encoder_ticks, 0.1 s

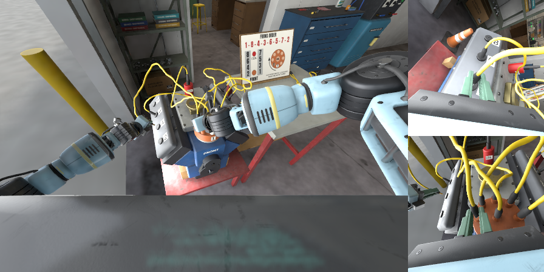R joints 110 17 -120 104 29 -48 94, 540 22 990, 68 37 -63, 48 -88 1, 14. L joints 51 46 -56 91 15 -40 107, 619 295 885, 82 -8 -57, 40 -63 67, 14. Torso joints 498. Base. Head 0 52. Camera 115 0 1415, 62 0 -79, 0 -100 0
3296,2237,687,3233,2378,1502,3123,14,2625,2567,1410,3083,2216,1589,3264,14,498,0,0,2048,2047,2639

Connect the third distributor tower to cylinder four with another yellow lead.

3296,2238,687,3233,2377,1501,3124,0,2624,2567,1410,3083,2216,1590,3265,0,498,0,0,2048,2048,2639
